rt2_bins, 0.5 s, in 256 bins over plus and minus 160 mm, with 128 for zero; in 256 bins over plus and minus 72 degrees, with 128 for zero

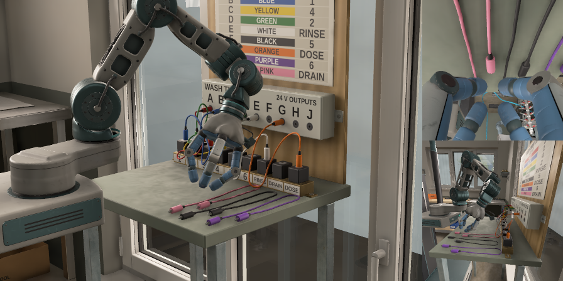R 364 -194 69, -56 -4 -83, -54 -74 40, 27, tips 0 -23 158, 23 0 157, 0 23 158, -23 0 158. Base. Camera -643 -1367 523, 64 73 -23, 75 -66 -2

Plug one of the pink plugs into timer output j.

0 124 130 121 128 135 129 212 128 128 128 128 128 128 128 128 128 128 128 128 128 128 128
